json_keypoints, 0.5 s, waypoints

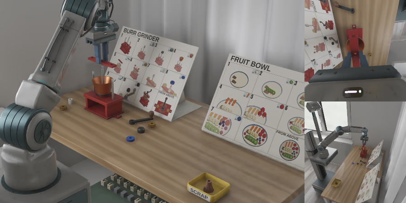R 597 325 219, 0 0 -100, -100 -2 0, 24. Camera -546 -1069 858, 65 64 -41, 70 -71 1
{"arm": {"points": [597.1, 324.5, 339.4, 619.1, 325.0, 219.4, 575.4, 324.0, 219.3]}}

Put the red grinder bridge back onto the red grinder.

{"arm": {"points": [597.1, 324.6, 326.2, 614.3, 325.1, 206.3, 580.5, 324.4, 206.2]}}
